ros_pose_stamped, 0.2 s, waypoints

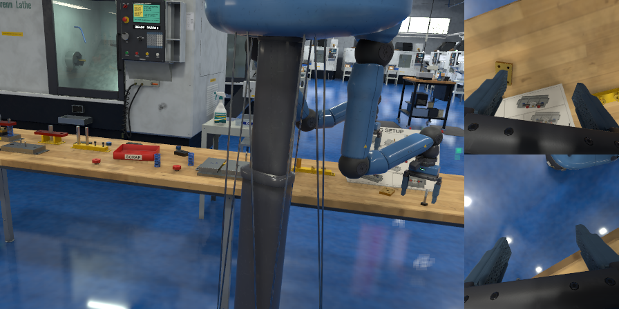R 331 -376 119, 0 0 -100, 0 100 0, 94. L 529 -86 207, 0 0 -100, 0 100 0, 94. Base. Camera -1126 -644 600, 76 60 -27, 63 -77 5
right_pose: {position: {x: 0.3314, y: -0.3763, z: 0.1194}, orientation: {x: 0.000, y: -1.000, z: -0.002, w: 0.002}}
right_gripper: {position: 0.0940}
left_pose: {position: {x: 0.5290, y: -0.0857, z: 0.2073}, orientation: {x: 0.000, y: -1.000, z: -0.002, w: 0.002}}
left_gripper: {position: 0.0940}
base: {forward: 0.0000, left: 0.0000, turn_left: 0.000}

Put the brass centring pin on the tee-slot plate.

right_pose: {position: {x: 0.3283, y: -0.3735, z: 0.1216}, orientation: {x: 0.000, y: -1.000, z: 0.000, w: 0.000}}
left_pose: {position: {x: 0.5257, y: -0.0827, z: 0.2093}, orientation: {x: 0.000, y: -1.000, z: 0.000, w: 0.000}}
base: {forward: 0.0169, left: -0.0124, turn_left: -0.033}
